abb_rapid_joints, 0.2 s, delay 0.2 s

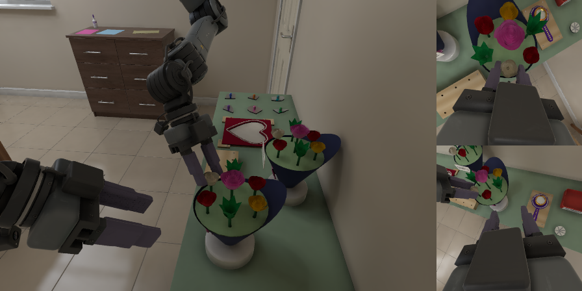R joints 67 71 -116 117 0 -8 62, 428 -209 280, 49 58 -65, 77 -64 0, 50. L joints 31 26 -79 103 -11 -67 76, 417 -12 200, 53 -18 -83, -31 -95 1, 36. Torso joints 645. Base. Camera 620 -358 559, -38 72 -58, 88 47 0
T_ROB_R: MoveAbsJ [67.4,71.2,-116.0,117.4,0.3,-8.4,62.0], vmax, fine, tool0;
T_ROB_R: g_MoveTo 49.7;
T_ROB_L: MoveAbsJ [30.6,25.9,-79.1,103.5,-11.2,-67.0,76.3], vmax, fine, tool0;
T_ROB_L: g_MoveTo 35.9;
Set_torso [645.5];
Set_base [0.0,0.0,0.0];

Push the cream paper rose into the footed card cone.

T_ROB_L: MoveAbsJ [30.8,25.7,-79.9,102.9,-10.4,-66.6,76.2], vmax, fine, tool0;
T_ROB_L: g_MoveTo 46.9;
Set_base [0.0,0.3,0.0];
